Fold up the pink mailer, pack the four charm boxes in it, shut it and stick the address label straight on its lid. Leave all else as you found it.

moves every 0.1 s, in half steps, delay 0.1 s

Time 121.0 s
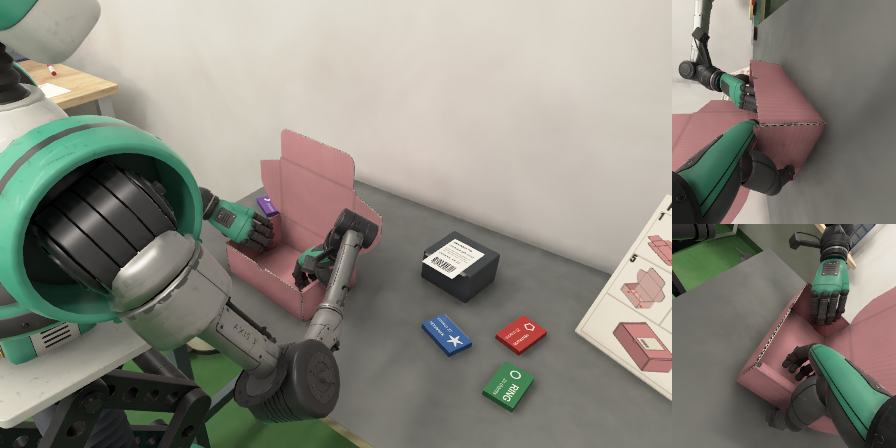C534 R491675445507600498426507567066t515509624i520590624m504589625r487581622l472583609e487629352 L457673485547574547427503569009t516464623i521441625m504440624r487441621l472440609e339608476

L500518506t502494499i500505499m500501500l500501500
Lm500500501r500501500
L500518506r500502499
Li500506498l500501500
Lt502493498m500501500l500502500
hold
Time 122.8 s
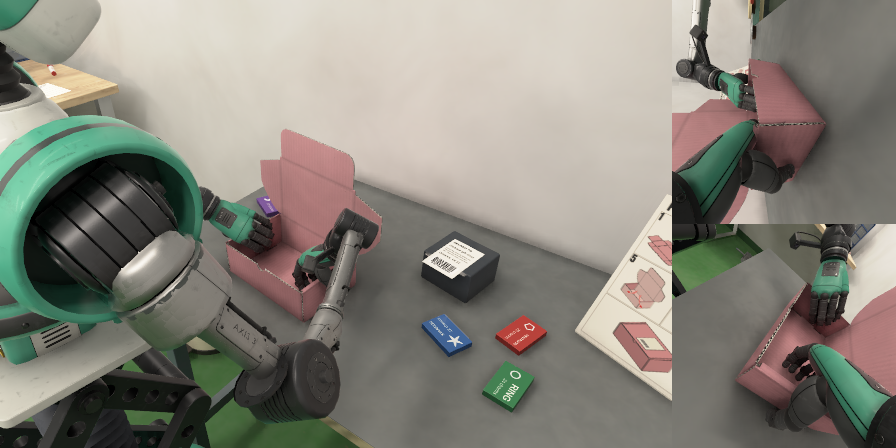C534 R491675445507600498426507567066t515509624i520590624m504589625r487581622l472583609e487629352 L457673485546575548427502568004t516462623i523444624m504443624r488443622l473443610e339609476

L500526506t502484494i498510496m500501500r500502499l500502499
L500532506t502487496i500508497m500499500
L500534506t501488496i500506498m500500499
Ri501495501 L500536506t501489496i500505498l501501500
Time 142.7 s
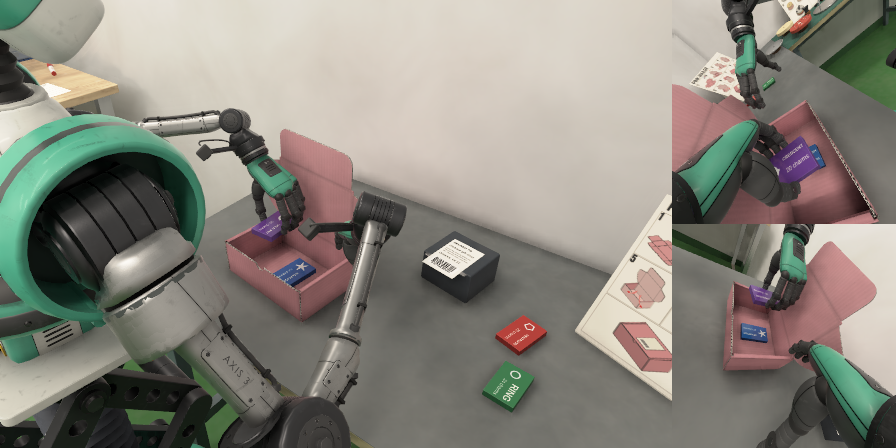C534 R511646425500600503487497599096t515474615i521620615m504620617r487620613l472614595e489624325 L472650467501600498424502565050t515487624i521422625m504422625r487423622l472426609e372607484

R583504434499538499500 L528588477499510499500
R589504437499538499500 L510588490
R593506441499536499500 L497576500501500499500
R595506447499536499500e495496488 L499558501
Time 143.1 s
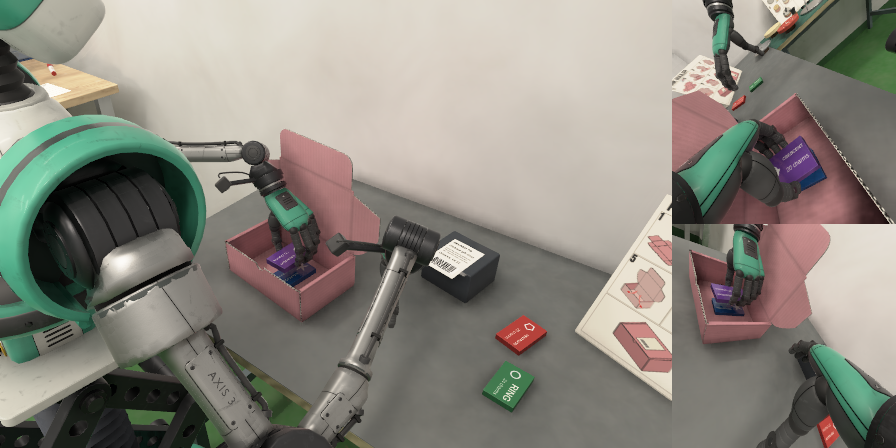C534 R529647412500600503513497599096t515474615i521620615m504620617r487620613l472614595e486621317 L476667463501600497427502569050t515487624i521422625m504422625r487423622l472426609e377613479

R597508448499536499500 L499538501
R597508448500536500500 L500524500
R598508447499536499500 L500512500
R598506447499536499500 L500506500
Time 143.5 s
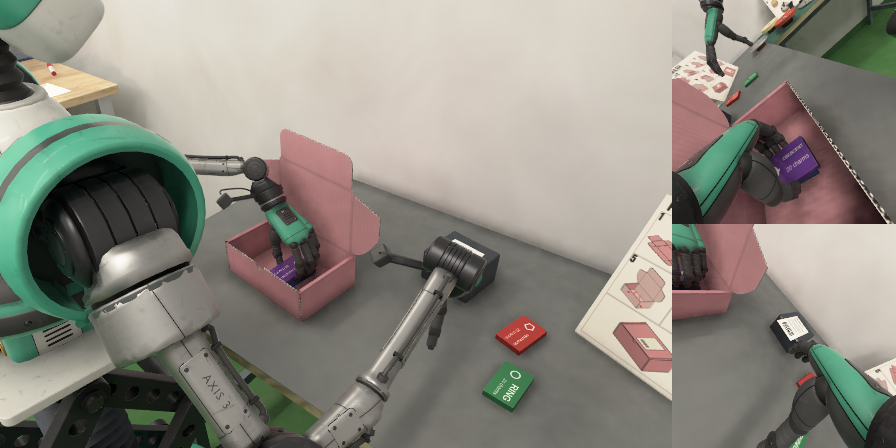C534 R549649401501600503538497593096t515474615i521620615m504620617r487620613l472614595e487621316 L476673464502600498427503569050t515487624i521422625m504422625r487423622l472426609e378615477

R597506448499536499500
R597508448499536499500
R591516454500534497500 L499504501
R578528460500530497500
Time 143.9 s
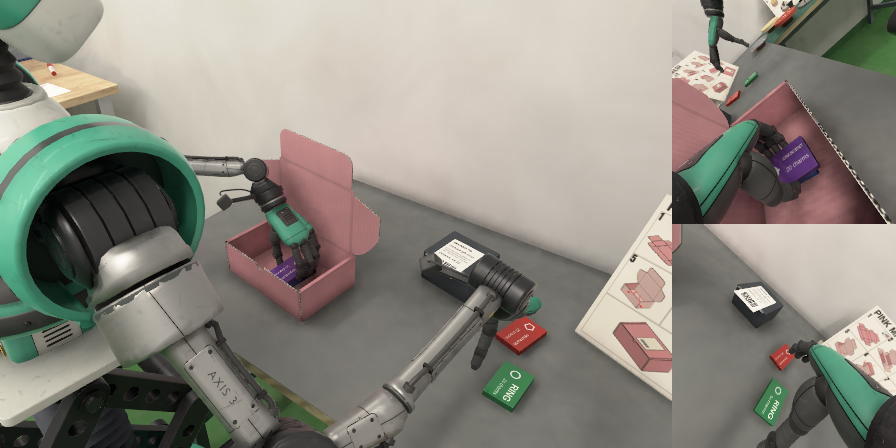C534 R566650392501600502557498582096t515474615i521620615m504620617r487620613l472614595e489619317 L476673464502600498427502569050t515487624i521422625m504422625r487423622l472426609e378615477

R549544474499518499500
R523554487499508499500
R506540497
hold
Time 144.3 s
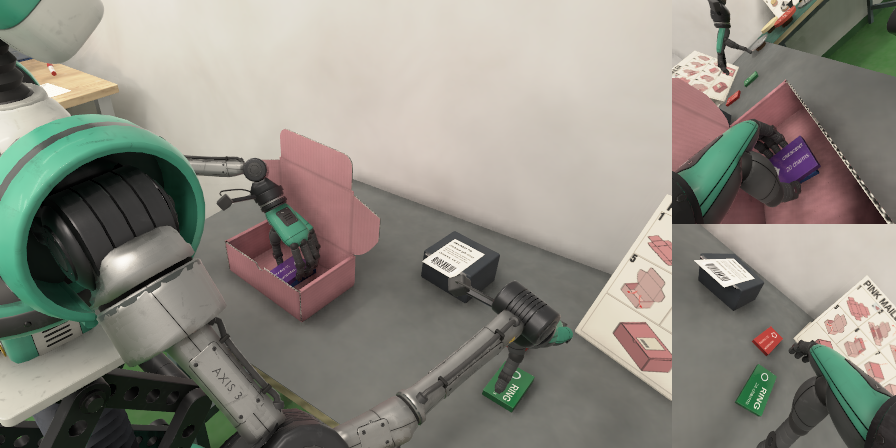C534 R575659387501600502566498575096t515474615i521620615m504620617r487620613l472614595e491620320 L476673464502600498427502569050t515487624i521422625m504422625r487423622l472426609e378615477

hold
hold
hold
R499528520500502500500t500505503i500495504m500494504r500494504l500495504
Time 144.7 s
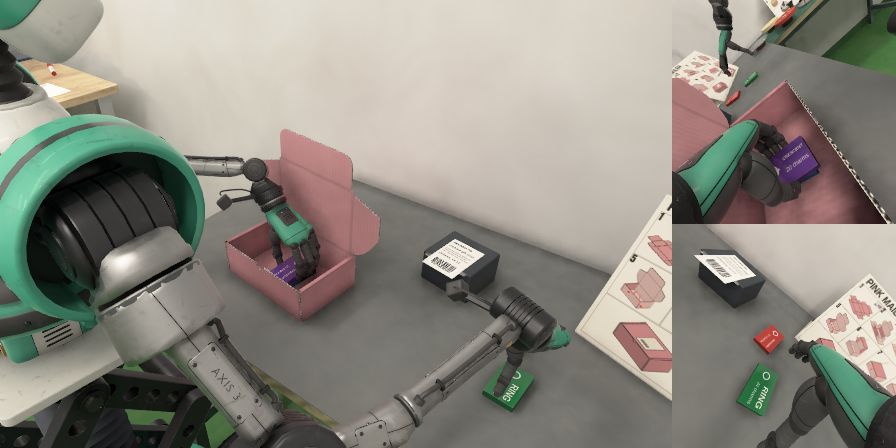C534 R575660387502600502566497575096t515474615i521620615m504620617r487620613l472614595e490620320 L476673464502600498427502569050t515487624i521422625m504422625r487423622l472426609e378615477

R499558534t500511506i500489507m500488507r500488507l500490508
R499574534t500512507i500487508m500487508r500487507l500488508
R501566518i500487506m500487504r500488504l500488507
R500546508t500506503i500486504m500487502r500489502
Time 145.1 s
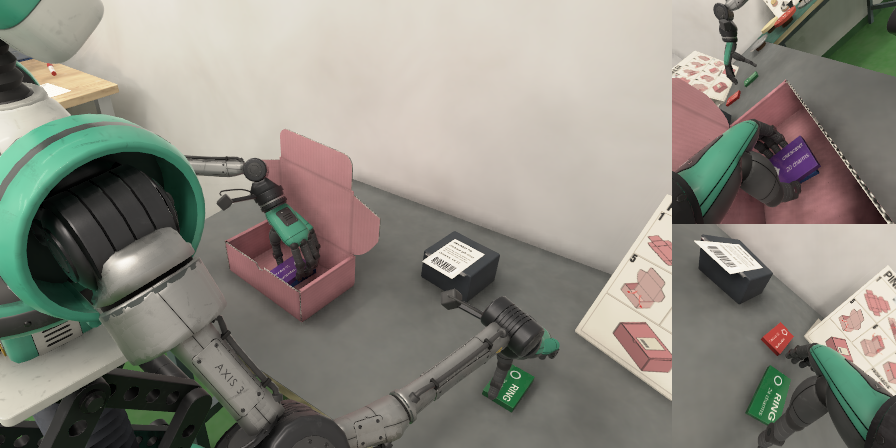C534 R575672392502600501567498574096t515486622i521606624m504606625r487606621l472601604e490623326 L476673464502600498427503569050t515487624i521422625m504422625r487423622l472426609e378615477

R500524503t500509502i500489501m500488500r500489501
R500510500t500512502i500491500m500488500r500488500l500494503
R500508500t500510501i500490500m499488500r500489500l500490503
Rt500502500i500499500m499501500r500495500l500496502
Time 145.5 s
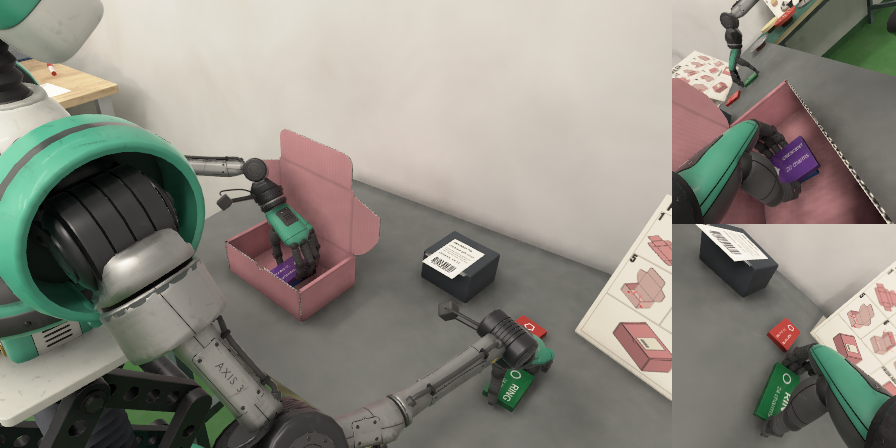C534 R575676393502600502567497574082t515495624i521592625m504592625r487591622l472591608e489624327 L476673464502600498427502569050t515487624i521422625m504422625r487423622l472426609e378615477

Rt500509502i500498501m500501500r500499500
Rt500519503i500495501m500499500r500499500
Rt501523502i500491501m500496500r500498500
Rt501521502m500495500r500497500
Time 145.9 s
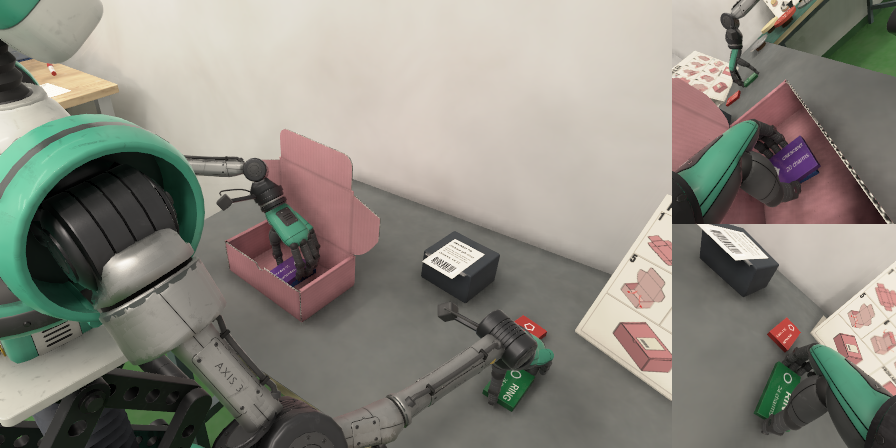C534 R574676393502600502567498574080t515497625i521592626m504593625r487592621l472591609e489624327 L476673464502600498427503569050t515487624i521422625m504422625r487423622l472426609e378615477

Rt501520501i499490500m500494500
Rr500496500
Lt500479497m501507498
hold
hold
hold
L500500500
hold
hold
hold
L500500500
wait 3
R500472500 L500502500t500485498i499508499m500505499
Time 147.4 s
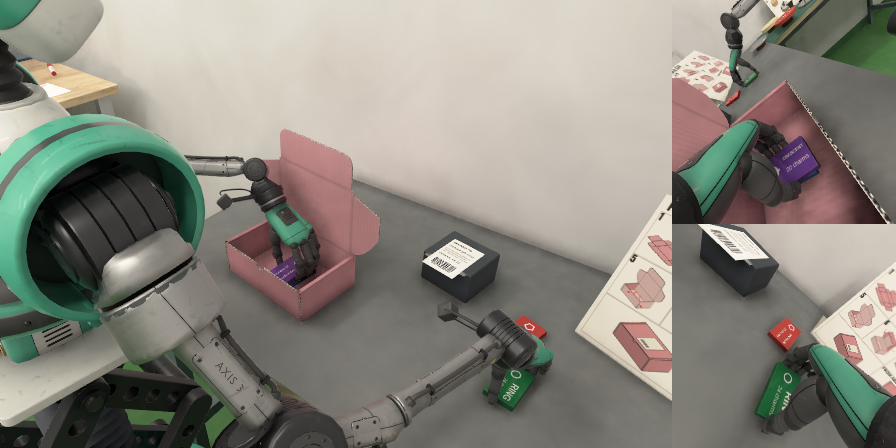C534 R575676393502600501567498575080t515497625i521592625m504592625r487592621l472591609e489624327 L476673464502600498427502569050t515487624i521422625m504422625r487423622l472426609e378615477

R497440503500498500500 Lt500496500i500502500m500501500r500501500
R484410509501494499500t499520501i500490501r501496501 Lt500501500i500499500m500499500r500499500l500499500
R464406517500488500500 Lt500501500i500498500m500498500r500498500l500498500
R438418527500478500500 L497500500t500501500i500498500m500498500r500497500l500497500
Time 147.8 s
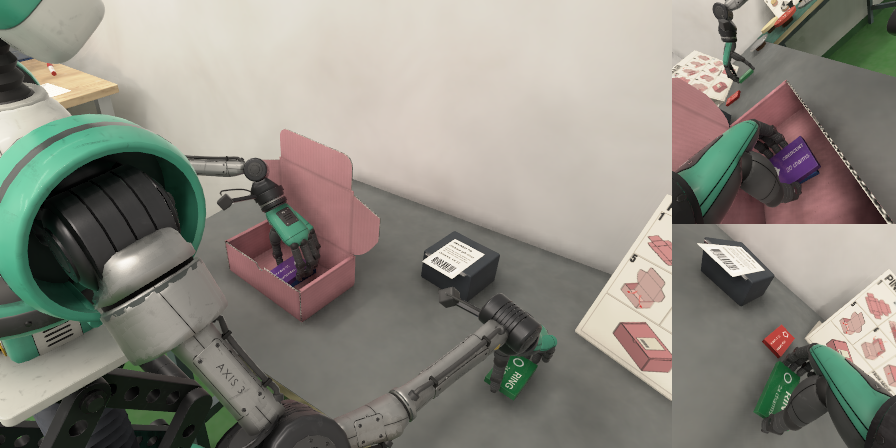C534 R572664394503600502565497576080t516498625i521593625m504593626r487591622l472591609e490622322 L476673464501600498427502569053t515489624i521420625m504421625r487422622l472426609e378615477

R418438538500468503500r500498500 L499494501t500502500i500498500m500498500r500497500l500497500
R401462543500462503500 L500470500t500505500i500495500m500494500r500492500l500492500
R396474544500460503500 L500442500t500510500i500490500m500489500r500488500l501486499
R392482545500460503500 L497418503500498500500t500513500i500485500m500485500r500484500l501484497
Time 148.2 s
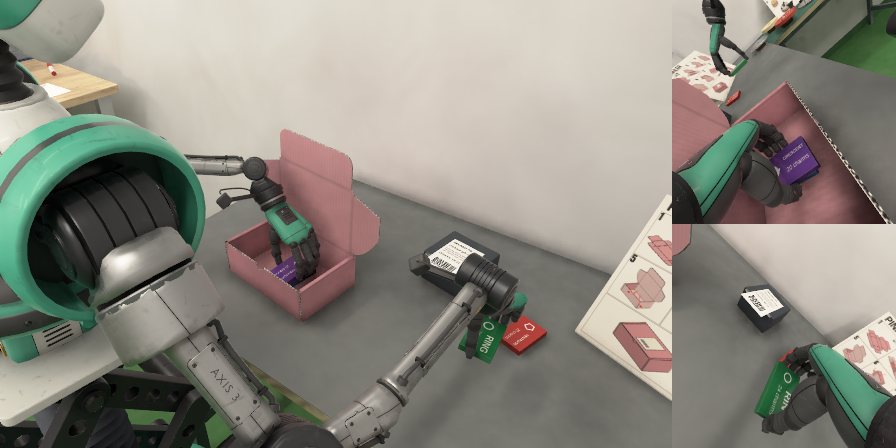C534 R556653401502600502547497588080t515498625i521593626m504593626r487591622l472591609e488621318 L476670464502600498427502569061t515492624i521416625m504416625r487416622l472418609e377614478

R394482547500460503500 L488406508t500515499i500486500m500483500r500486499l500485496
R394484547501460501500 L472408520500494500500t500512499i500488499m500486500r500487499l500489496
R395484546501460501500 L451422532500488500500i500493499m500492500
R396484550500460503500e501508516 L430448546500484503500r500496500l500496498
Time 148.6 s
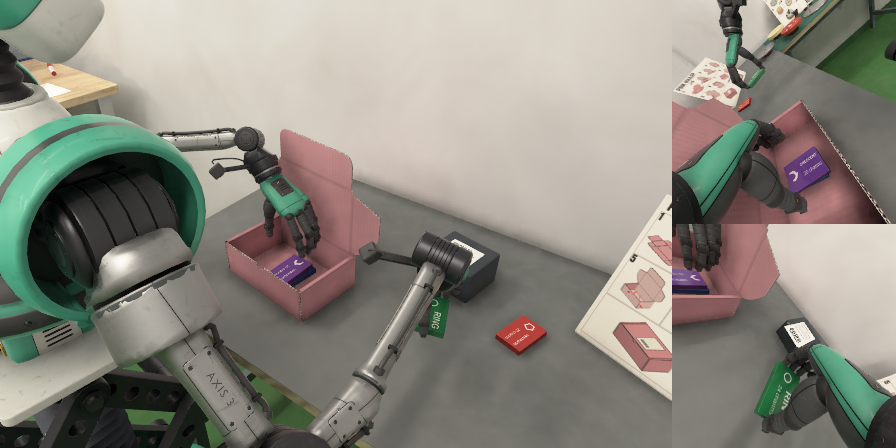C534 R535649410502600503521497598080t515498625i521593626m504593626r487591622l472591609e487621317 L472652466502600499425502566096t515510624i521398625m504396625r487397621l472399604e370608483

R399484556500460503500e506510527 L419470554500480503500
R404488562500460503500e511510539 L413490559500480503500l499498499
R411490566500460500500e515510546 L413496559500480503500
R418494571500460500500e518512560 L414500558500480503500
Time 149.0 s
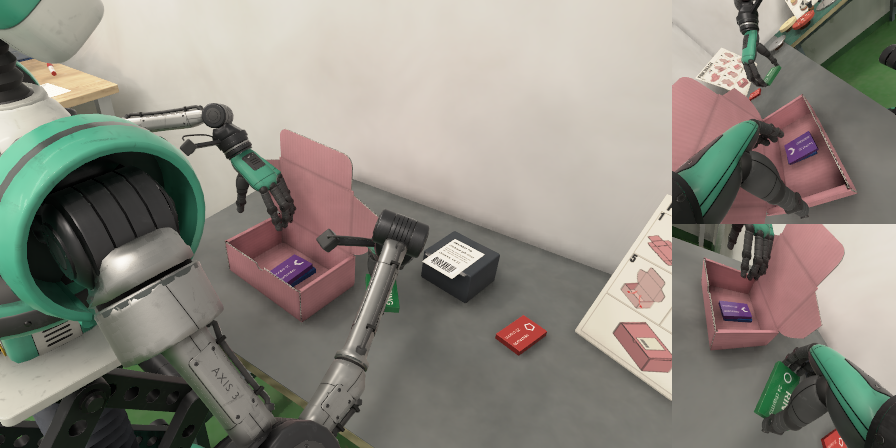C534 R517647420500600502497498600080t515498625i521593626m504593626r487591622l472591609e488623322 L458646476501600499418502557096t515511623i521396625m504395625r487395621l472397603e357604485

R424496574501460501500e514512571 L417500555500480503500
R426496576500460503500 L423502549500482503500
R428496581501460501500 L435500544501484501500
R429498582501460501500 L446502536501488501500
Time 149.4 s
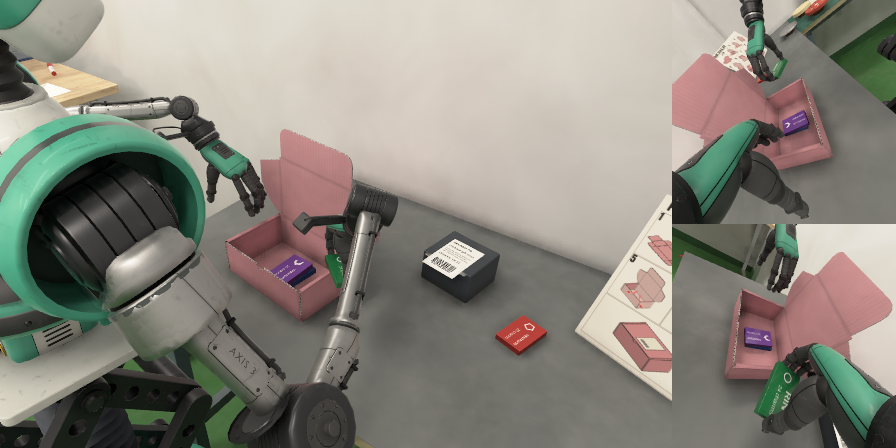C534 R499645437499600502465498594080t515498625i521593626m504593626r487591622l472591609e492625340 L440646488500600500410500544096t515511623i521396625m504395625r487395621l472397603e336594483

R429498582501462501500 L458500528500490500500
R430500581500462500500 L475500515
R431508578500462500500 L491500505
R437532570501466501500
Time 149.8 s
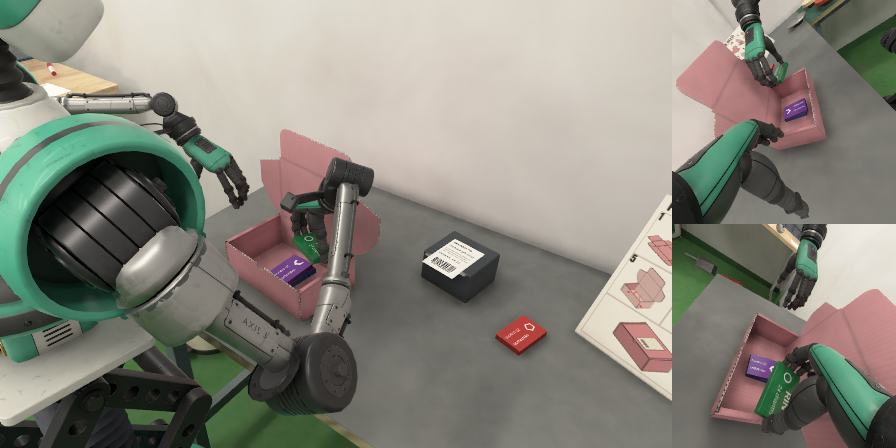C534 R485646454499600501441498581080t515498625i521593626m504593626r487591622l472591609e492624359 L433646493500600500408500539096t515511623i521396625m504395625r487395621l472397603e331590482

R448558556501472501500
R469576534503482500500
R487578515501492499500
R499572501
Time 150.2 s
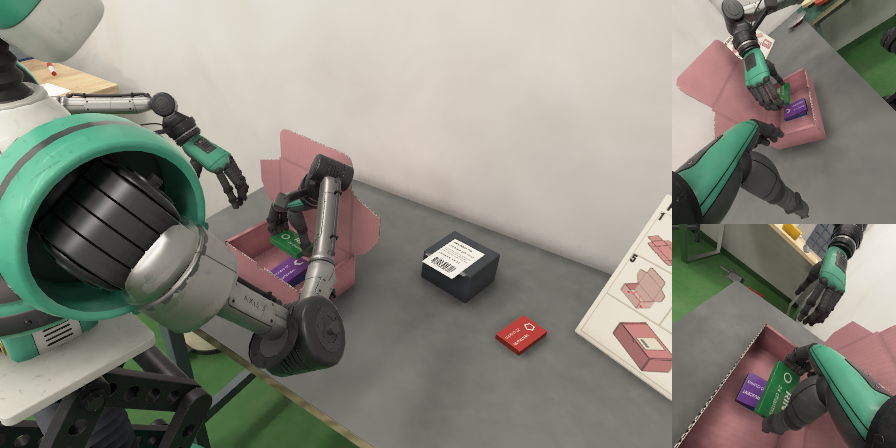C534 R476655464498600501428498569080t515498625i521593626m504593626r487591622l472591609e488625367 L433646493500600500408500539096t515511623i521396625m504395625r487395621l472397603e331590482

R500556497
R500538497t498519501
R499522499
R500512500
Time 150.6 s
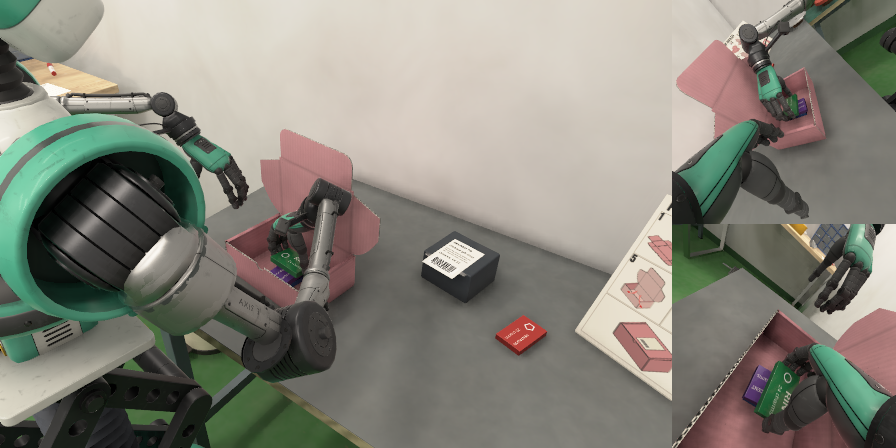C534 R476667464498600501428498569080t515498625i521593626m504593626r487591622l472591609e486627367 L433646493500600500408500539096t515511623i521396625m504395625r487395621l472397603e332590482

R501510499500500500500
hold
R501508499
hold
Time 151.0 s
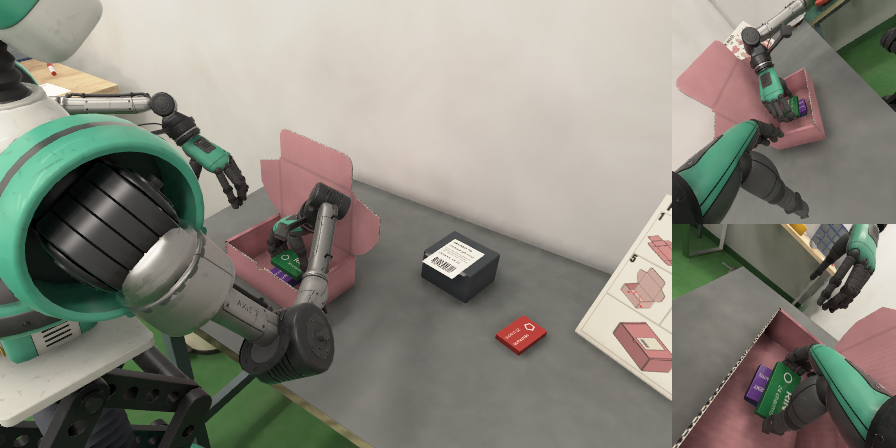C534 R475668464498600502427497569080t515497625i521592626m504593625r487592621l472591609e485627366 L433646492500600500408500539096t515511623i521396625m504395625r487395621l472397603e332590482

hold
R501500501500500500500
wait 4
R500500500
hold
Rt500519502
hold
Rt500516502i500492501m500496500
